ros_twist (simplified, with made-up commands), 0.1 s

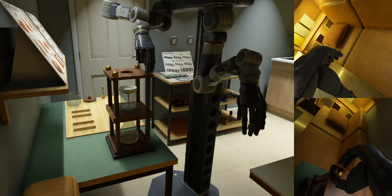R 387 129 391, 0 0 -100, 34 94 0, 33, tips 15 23 124, 24 71 126, 6 71 126, -10 41 64, -22 39 59. L 223 482 237, 0 0 -100, -70 -72 0, 96, tips 15 12 123, 21 -106 124, 4 -106 125, -13 -107 122, -28 -104 102. Base. Camera 853 857 547, -51 -80 -32, -85 53 0

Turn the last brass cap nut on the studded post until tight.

right_twist: {linear: {x: -0.004, y: -0.001, z: -0.007}, angular: {x: -0.03, y: 0.00, z: 1.48}}
right_gripper: {position: 0.034}
right_thumb: {thumb_x: 0.000, thumb_y: 0.000, thumb_z: 0.000}
right_index: {index_x: 0.000, index_y: 0.000, index_z: 0.000}
right_middle: {middle_x: 0.000, middle_y: 0.000, middle_z: 0.000}
right_ring: {ring_x: 0.000, ring_y: 0.000, ring_z: 0.000}
right_little: {little_x: 0.000, little_y: 0.000, little_z: 0.000}
left_twist: {linear: {x: 0.000, y: 0.000, z: 0.000}, angular: {x: 0.00, y: 0.00, z: 0.00}}
left_gripper: {position: 0.096}
left_thumb: {thumb_x: 0.000, thumb_y: 0.000, thumb_z: 0.000}
left_index: {index_x: 0.000, index_y: 0.000, index_z: 0.000}
left_middle: {middle_x: 0.000, middle_y: 0.000, middle_z: 0.000}
left_ring: {ring_x: 0.000, ring_y: 0.000, ring_z: 0.000}
left_little: {little_x: 0.000, little_y: 0.000, little_z: 0.000}
cmd_vel: {linear: {x: 0.000, y: 0.000}, angular: {z: 0.00}}
